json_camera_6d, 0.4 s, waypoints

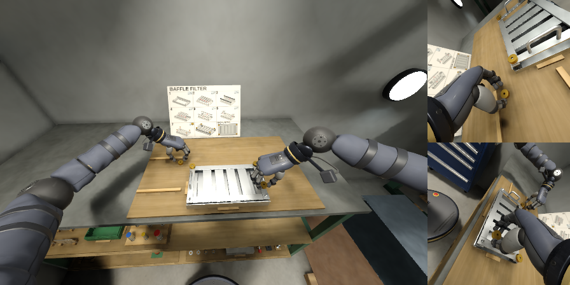R 177 147 501, 0 75 66, -100 -1 1, 18, tips 15 30 124, 24 63 126, 6 63 125, -10 43 56, -22 42 51. L -164 76 677, 0 76 65, -97 16 -19, 32, tips 15 -24 124, 24 -71 125, 7 -70 126, -10 -40 66, -21 -39 59. Base. Camera 1400, 0 -76 -65
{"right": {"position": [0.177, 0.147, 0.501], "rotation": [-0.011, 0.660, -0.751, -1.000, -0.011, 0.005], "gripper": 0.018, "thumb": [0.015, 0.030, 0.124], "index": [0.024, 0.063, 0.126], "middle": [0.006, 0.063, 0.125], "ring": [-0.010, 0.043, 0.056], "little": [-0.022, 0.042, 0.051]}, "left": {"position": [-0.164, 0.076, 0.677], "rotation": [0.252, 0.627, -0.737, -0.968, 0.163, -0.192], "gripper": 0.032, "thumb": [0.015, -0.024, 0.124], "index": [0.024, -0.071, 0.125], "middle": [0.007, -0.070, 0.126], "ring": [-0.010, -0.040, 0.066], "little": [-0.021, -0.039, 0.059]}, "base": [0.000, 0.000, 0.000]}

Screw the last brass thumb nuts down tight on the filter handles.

{"right": {"position": [0.195, 0.171, 0.505], "rotation": [0.047, 0.649, -0.759, -0.999, 0.034, -0.033], "gripper": 0.004, "thumb": [0.017, 0.043, 0.120], "index": [0.022, 0.055, 0.123], "middle": [0.006, 0.057, 0.123], "ring": [-0.010, 0.043, 0.055], "little": [-0.021, 0.042, 0.051]}, "left": {"position": [-0.164, 0.076, 0.677], "rotation": [0.252, 0.627, -0.737, -0.968, 0.163, -0.192], "gripper": 0.032, "thumb": [0.015, -0.024, 0.124], "index": [0.024, -0.071, 0.125], "middle": [0.007, -0.070, 0.126], "ring": [-0.010, -0.040, 0.066], "little": [-0.021, -0.039, 0.060]}, "base": [0.000, 0.000, 0.000]}
